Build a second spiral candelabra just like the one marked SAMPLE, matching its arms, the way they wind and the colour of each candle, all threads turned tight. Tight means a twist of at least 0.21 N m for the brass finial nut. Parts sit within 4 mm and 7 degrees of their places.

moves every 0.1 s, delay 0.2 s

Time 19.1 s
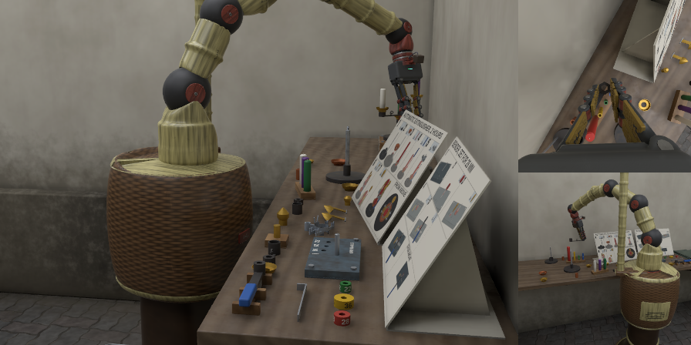C513 R616573733514594469408501460023e518474708

R468471532500498501500e486496512
R464484536e486498514
R462498538500498500500
R461507538
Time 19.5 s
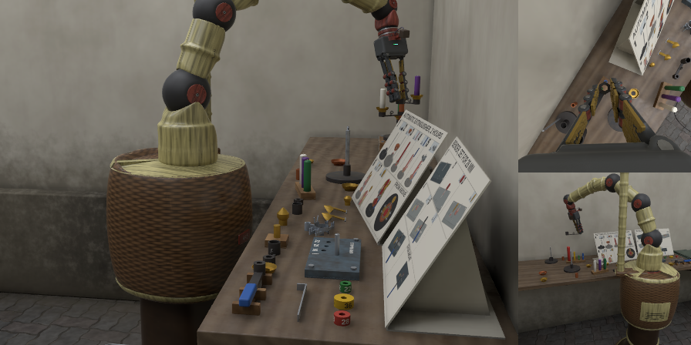C513 R606557744515594469410500457023e509467709

R461514537501498501500
R462517537501498501500
R462520536501498500500
R463521536500498500500
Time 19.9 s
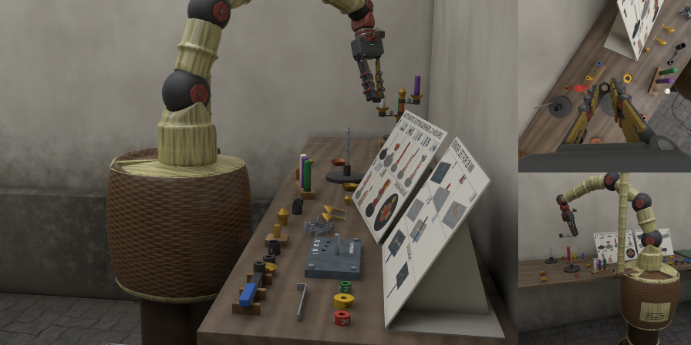C513 R590559760516594469411500455023e502466715

R464520534501497500500
R467520531
R472518525501498500500
R479514518
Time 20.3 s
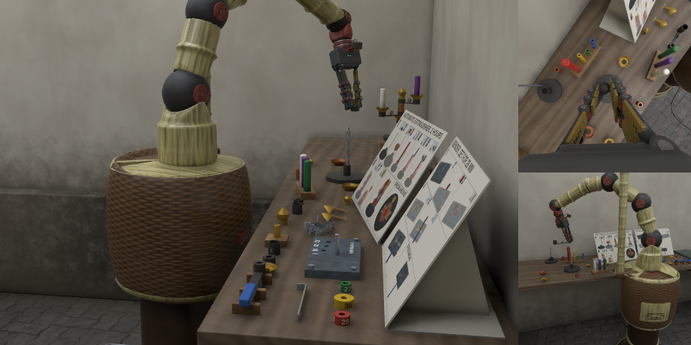C513 R575569775517594469412500452023e497468722

R489511507
R498508497
R501504494
hold
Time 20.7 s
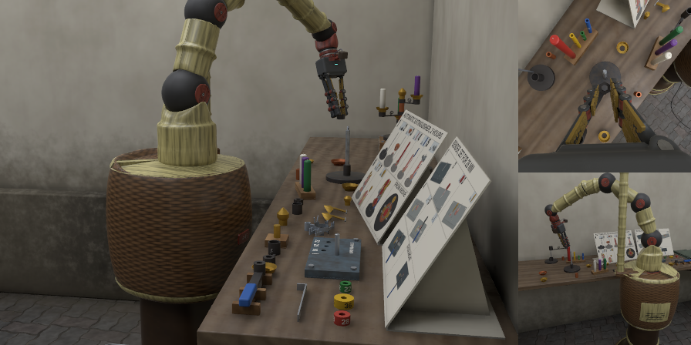C513 R567575783518594470413500451023e494470727

hold
hold
hold
hold
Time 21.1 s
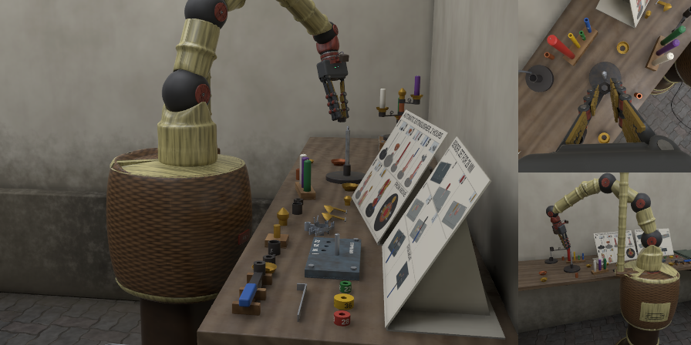C513 R568577782517594470413500451023e495470726

R504499489
R509499480501499500500
R510499478
R507498484
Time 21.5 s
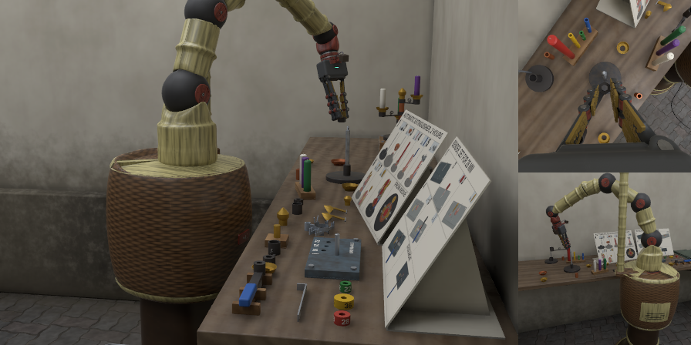C513 R568577782517594470413500451023e495470726

R503501492
R500504498
R498506501
R498507500
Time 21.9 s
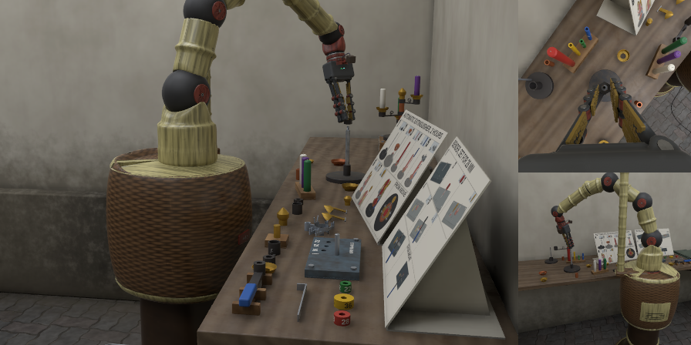C513 R572578774517594471413501450023e496469722

R498509499
R498511498
R498510499
R498508500
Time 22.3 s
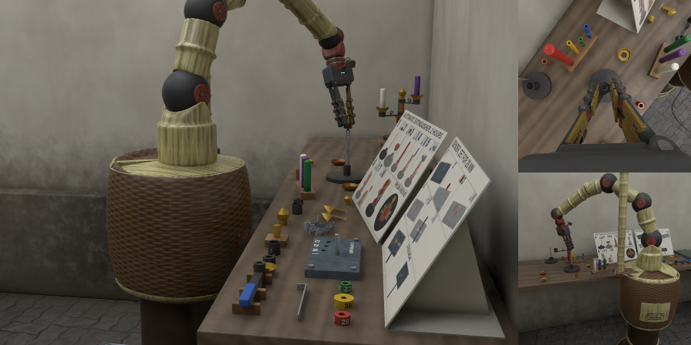C513 R572582774517594471413500450023e497470723

hold
hold
hold
R498508499
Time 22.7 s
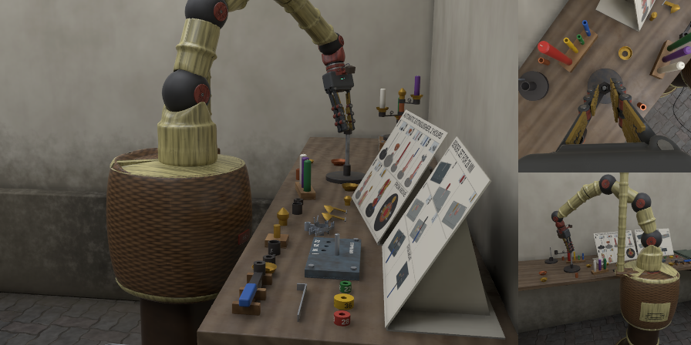C513 R572586774518594471413501450023e498472724

R498520499
R498533500
R498537500
R498539499
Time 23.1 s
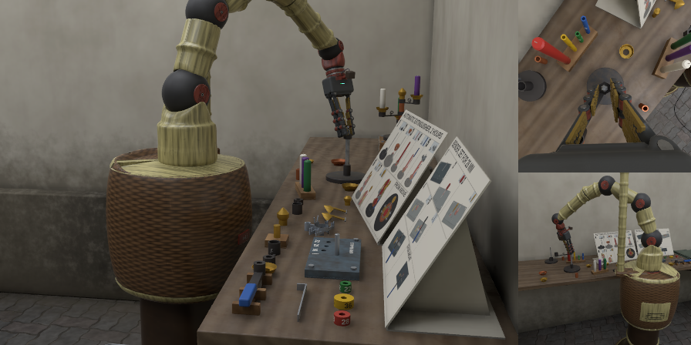C513 R572592774518594471414501450023e499473725

R498536499
R498527499
R498516499
R498508499
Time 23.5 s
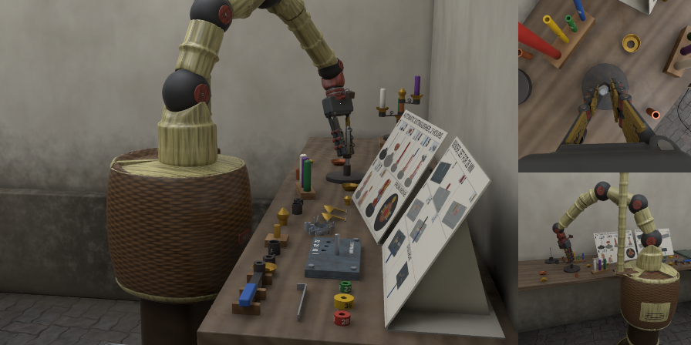C513 R572608774517594470413500450023e503481730

R498505499
hold
hold
hold
